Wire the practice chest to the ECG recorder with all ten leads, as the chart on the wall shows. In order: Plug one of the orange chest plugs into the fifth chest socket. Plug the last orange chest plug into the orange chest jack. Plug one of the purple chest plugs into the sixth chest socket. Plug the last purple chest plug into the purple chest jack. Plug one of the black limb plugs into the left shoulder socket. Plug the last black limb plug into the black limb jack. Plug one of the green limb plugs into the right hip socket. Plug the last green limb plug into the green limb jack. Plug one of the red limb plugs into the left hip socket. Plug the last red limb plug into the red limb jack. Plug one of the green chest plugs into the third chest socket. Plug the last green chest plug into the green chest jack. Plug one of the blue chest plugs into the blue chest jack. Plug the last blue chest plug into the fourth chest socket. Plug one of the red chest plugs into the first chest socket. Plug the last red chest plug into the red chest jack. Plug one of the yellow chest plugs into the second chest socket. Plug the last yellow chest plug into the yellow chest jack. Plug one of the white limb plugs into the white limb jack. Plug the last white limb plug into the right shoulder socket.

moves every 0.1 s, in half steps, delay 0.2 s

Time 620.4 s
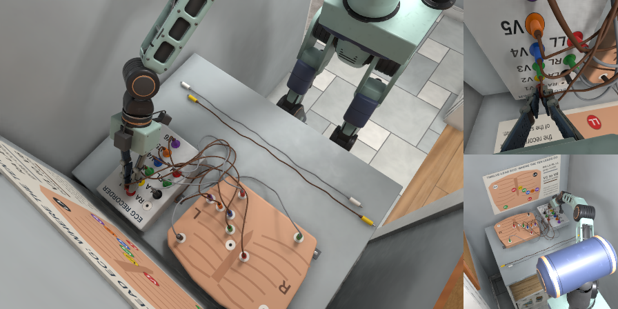C568 R425686309471581449587501451010e506589392

R500514503
R501508502
R500504500
R500500500
hold
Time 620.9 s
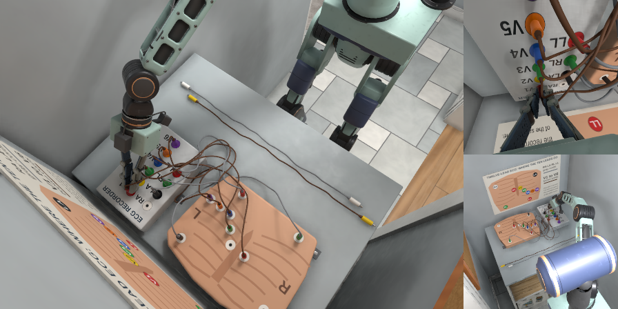C568 R425687308471581449587500451010e506590392

hold
R500500500500500500510
R500500500500500500507
hold
hold
R504492505
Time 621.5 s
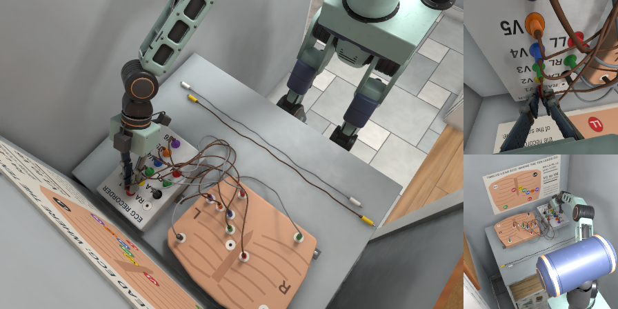C568 R425687308472582450587500451016e506590392

R508480512
R511464522
R515450530500500497500
R524436537501504492500
R534428540504510486500
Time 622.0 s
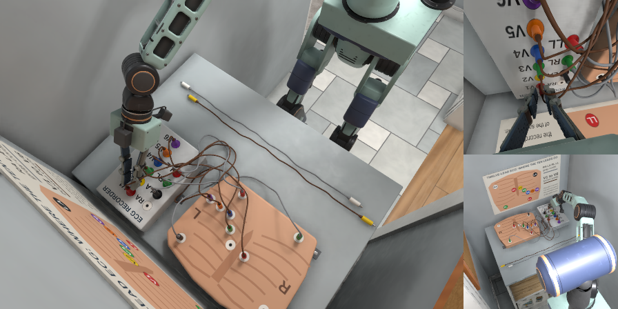C568 R426684310472582450587500451018e507585394

R550426537504514480500
R573440524506518474500
R586462508507522471500
R596480492507522468500
R600492485508522467500
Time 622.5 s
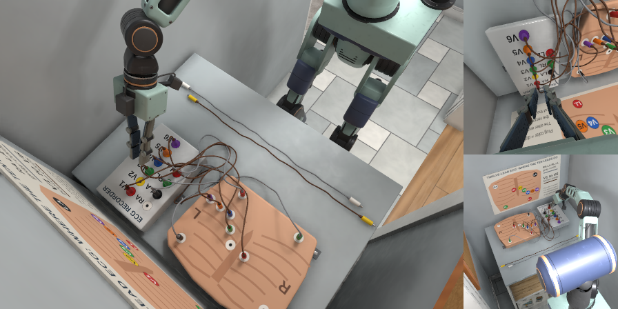C568 R436667320477586454582492444018e518568399

R598500482507522468500
R601502480507522468500
R598500482508522469500
R599500481508522469500
R598500480505522469500
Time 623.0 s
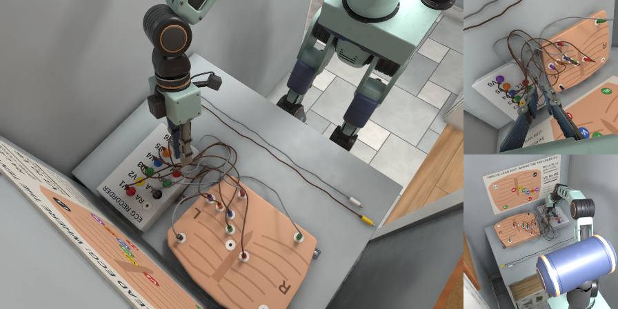C568 R464662317495593463561473426018e529559394

R598502480507522468500
R597502481507522468500
R595502482507522471500
R598502482505522469500
R595500482505522469500
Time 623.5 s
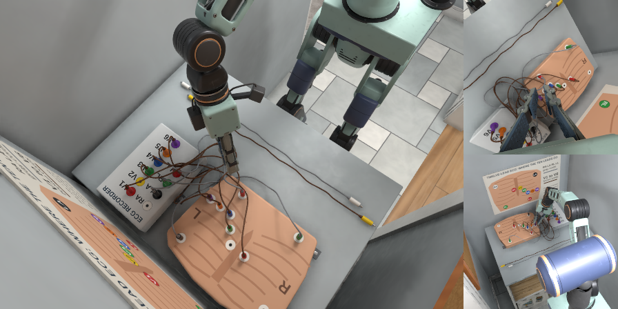C568 R491662312514594468535465413018e536556390

R595500482505522469500
R595502482507522471500
R595502482508522469500
R595502482505522469500
R594502483505522469500
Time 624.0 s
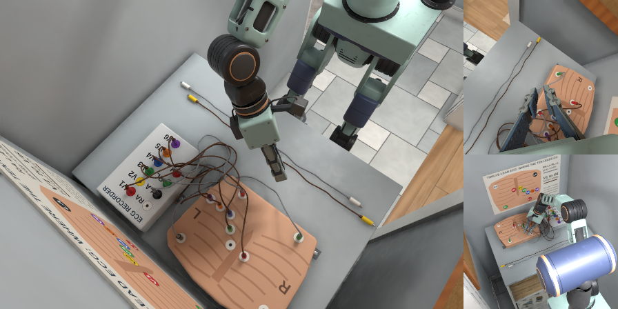C568 R515662307531590468508464407018e541554388

R592504485505522469500
R594510483505522469500e497504497
R585526483507520471500e488514492
R576546485507522471500
R558568485505522469500
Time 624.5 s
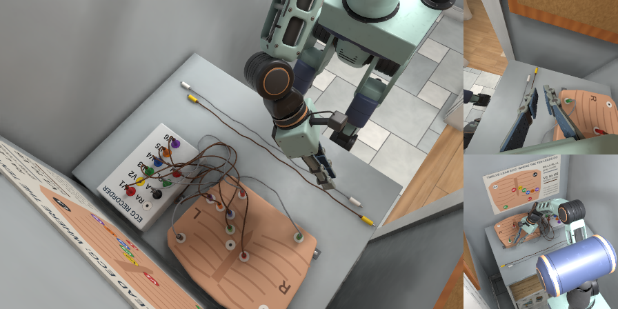C568 R543664302549579464476473407018e543553387

R539584488505522469500
R522588489507524471500
R509578492505522472500
R503562497503520476500
R499548498504516480500
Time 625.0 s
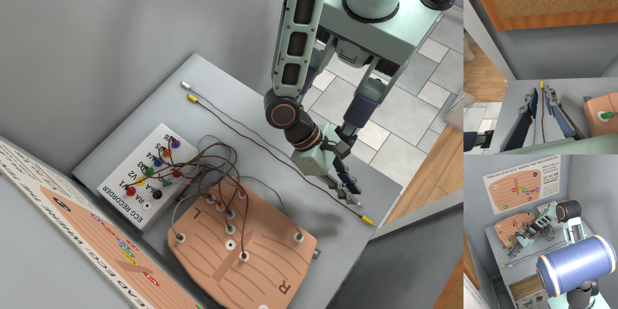C568 R558682298562566457451489414018e531566379

R499528498502510487500
hold
hold
hold
hold
